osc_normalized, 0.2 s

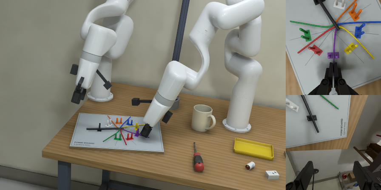R 445 -258 959, 31 -14 -94, 93 27 26, 89. L 359 -2 841, 2 -35 -94, -100 6 -5, 3. Camera 1639 330 1556, -89 -25 -39, -31 95 9

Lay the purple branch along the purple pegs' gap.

[0.000, 0.000, 0.000, 0.000, 0.000, 0.000, -0.99, 0.000, 0.000, 0.000, 0.000, 0.000, 0.000, 0.51]
